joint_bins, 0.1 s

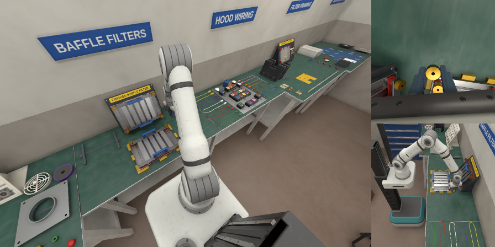R joints 18 41 103 0 37 -123, 575 -168 94, 0 0 -100, -97 -26 0, 26. Torso joints 543. Base. Camera -13 107 769, 53 -36 -77, -56 -83 0

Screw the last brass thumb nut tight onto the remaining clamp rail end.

122 122 141 127 120 120 47 128 128 128 128
